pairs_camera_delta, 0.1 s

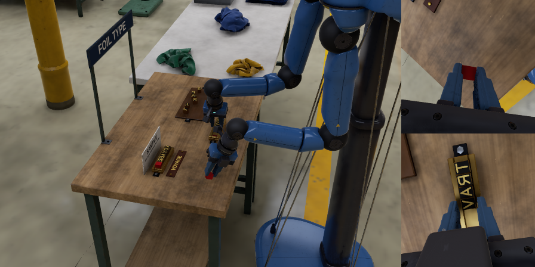R 71 -43 2043, 10 60 80, 97 13 -22, 29. L 38 138 1722, -37 69 63, 92 17 36, 21. Base. Camera 1171, -2 -82 -57

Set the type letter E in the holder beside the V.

R: position x=-1 y=-15 z=+1 rotation rx=-0.6 ry=-2.9 rz=-1.2 | L: position x=+0 y=+0 z=+0 rotation rx=+0.1 ry=+0.1 rz=+0.1 grip=-21 | base forward=+0 left=+0 turn_left=+0.0
